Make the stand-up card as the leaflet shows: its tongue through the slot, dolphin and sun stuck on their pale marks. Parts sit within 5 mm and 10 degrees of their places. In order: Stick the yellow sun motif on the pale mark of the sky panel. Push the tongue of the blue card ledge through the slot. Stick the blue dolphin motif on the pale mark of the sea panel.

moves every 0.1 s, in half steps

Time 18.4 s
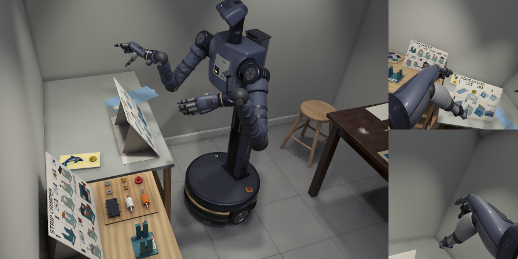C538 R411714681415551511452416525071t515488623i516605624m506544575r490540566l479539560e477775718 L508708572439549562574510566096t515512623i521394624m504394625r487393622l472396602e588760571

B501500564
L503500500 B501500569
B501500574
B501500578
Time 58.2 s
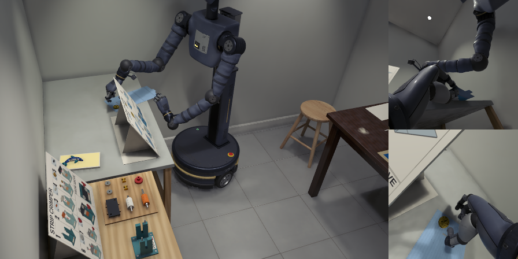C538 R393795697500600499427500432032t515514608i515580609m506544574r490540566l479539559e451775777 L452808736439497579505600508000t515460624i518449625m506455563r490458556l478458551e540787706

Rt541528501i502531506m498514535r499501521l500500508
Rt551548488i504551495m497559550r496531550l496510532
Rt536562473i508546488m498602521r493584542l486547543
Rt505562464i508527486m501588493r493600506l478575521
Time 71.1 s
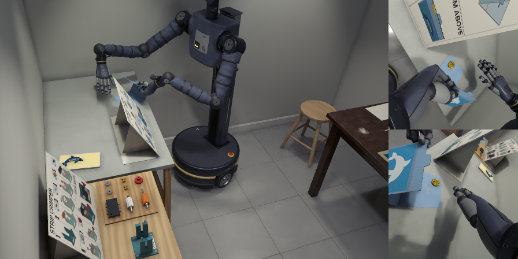C538 R375790730496599512528512405029t555604574i527643597m505653602r483645597l460623585e427758792 L425778715422509562527416547000t516461624i517449625m506455563r490457556l478458551e544782688

R533530530 L493496490480500520500
R528524526 L493496492480502520500
R523520523 L493496492481502518500
R515512514 L495498494488500513500
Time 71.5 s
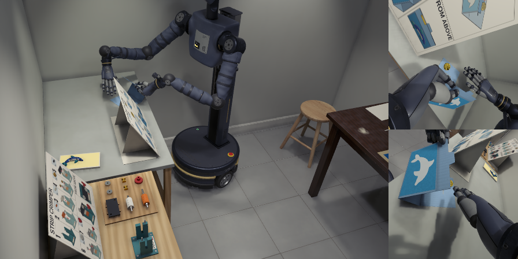C538 R381795736496599512528512405029t555604574i527643597m505653602r483645597l460623585e432765799 L424777713421507561539429558000t516461624i517449625m506455563r490457556l478458551e546782687

R506506505
hold
hold
R500500500500502500500
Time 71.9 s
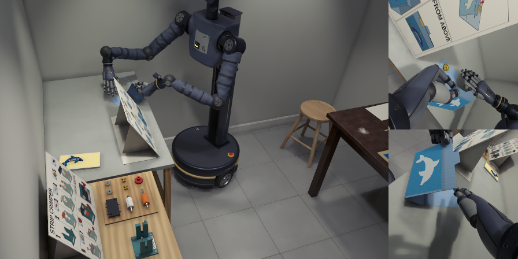C538 R382796736496599512528512405029t555604574i527643597m505653602r483645597l460623585e432766799 L423777713421506561540431560000t516461624i517449625m506455563r490457556l478458551e547783688

Lt502490497
hold
hold
Rt511492505i498496506m500493508r500498502
Rt523467521i494484516m499454524r500479516l501492508
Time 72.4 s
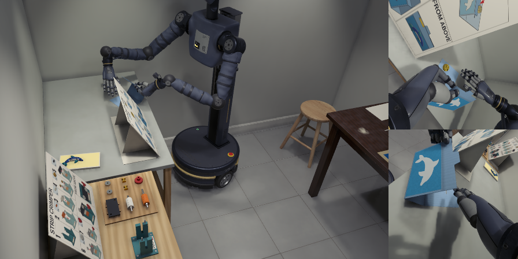C538 R382796736496599512527512405030t558602575i526642598m505651604r483645598l460623585e433766800 L424777713421506561540431560000t516461624i517449625m506455563r490457556l478458551e547783688

Rt514438538i491471522m500409508r504427519l506458520
Rt479416544i491471519m502406468r507403484l515425501
Rt441416529i494478511m502443449r506427454l516431470
Rt451446512i498489505r503470455l504461458
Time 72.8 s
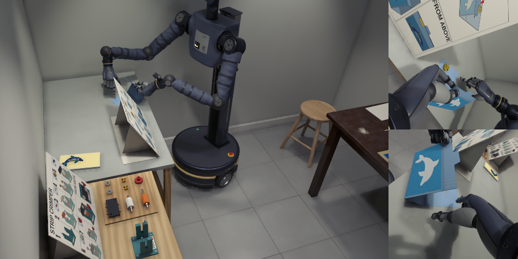C538 R382796736496599512527512405047t549516625i516610622m506546587r489545590l472548588e433766800 L424777713421506561540431560000t516461624i517449625m506455563r490457556l478458551e547783688

Rt468472499r501495480l505491475 Lt501489497
Rt488490497r501499493l504500490
R497496498t493504500i500496501r500500496
R484484481502506497500t497515501i500489502r500500497
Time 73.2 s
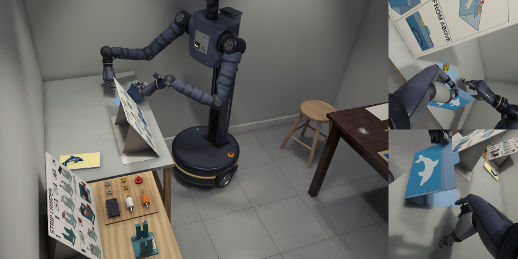C538 R382796736496599512527512405069t516490624i515604624m506544575r490540568l478539561e432766799 L424777713421506561540431560000t516460624i517449625m506455563r490457556l478458551e547783688

R471468463504514495500t499515501i500488501 L497500500
R462456444505522494500t500512500i500487500 L484498495497496500500
R461454435506530492500t500511500i500489500 L470498490496490502500
R473464442507534490500t500513500i500488500 L466498489498488503500
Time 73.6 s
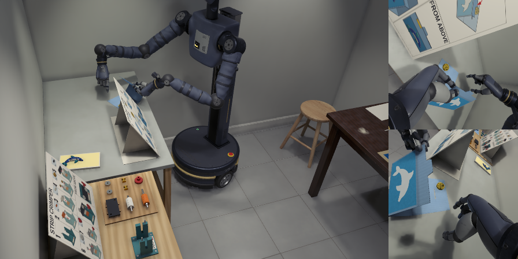C538 R375788726504599516513515402042t515508625i515588625m506544575r490540566l479539560e427756788 L420777711419507558539432562000t516460624i517449625m506455563r490457556l478458551e544783689

R491478456507536490500t500512500i500487500 L471500495496488505500
R502488464509536492500t500510500i500488500 L498504516492492507500
R505490466510536490500t500499500i500498500l500500499 L527512541488498509500e529520532
R508490466508536489500t500504499i500495499m500500498r500500498l500500498 L538514546486500512500e541522531
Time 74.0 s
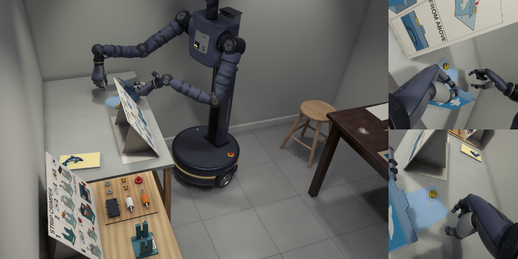C538 R375784717516597520488522403024t515520625i516574625m506543575r490540566l479539560e426751779 L419778714416506554539437568000t516460624i517449625m506455563r490457556l478458551e544785696

R508492466507536490500t500503500i500496500m501500500r500500499l500500499 L534514541482500514500
R505492466507536490500t500503499m500500499 L527512533482502514500
R506492469507536490500t500501500m500500501r500500501l500500501 L521510529484502515500
R507492468508536489500t500503500i500497500 L517510520485502514500
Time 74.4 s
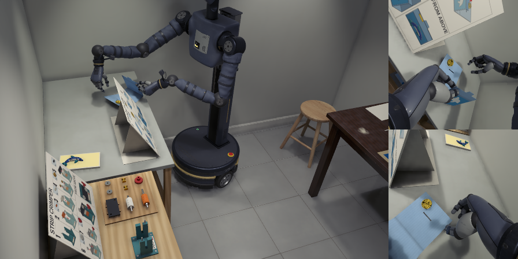C538 R377782710529594519465529411020t515523624i516571625m506543574r490540566l478539559e427748773 L425780722416505554545450574000t515460624i517449625m506455563r490457556l478458551e552789702

R507492468508536489500t500507499i500493499m500500498r500501498l501500499 L514510518487500510500
R507492468509536492500t500501500i500498500m500501500r500501500l501500500 L512508514487500510500
R507492468509536492500t499498500i499502500m500500501r500500501 L510508513488500509500
R507492468508536489500l500500501 L509508512490502510500
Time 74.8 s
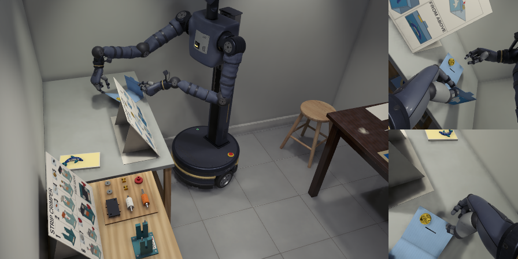C538 R379781703541590516445538425016t515525624i516568625m506544574r490540566l479539559e428744767 L428782725416504554548461579000t515460624i517449625m506455563r490457556l478458551e557790707

R506492469507534490500 L507506510491502508500
R505494476506528492500t500499500i500501500 L507504508494500505500
R505496484504520495500
R502496491502510497500
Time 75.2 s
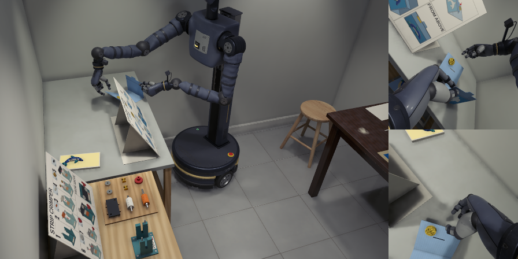C538 R381779698549587510434545440018t515523624i515570625m506543575r490540566l479539560e429740762 L429783727416503554550467580000t515460624i517449625m506455563r490457556l478458551e559791710

R500498497501504498500 L500500500
hold
hold
R503524510500502500500
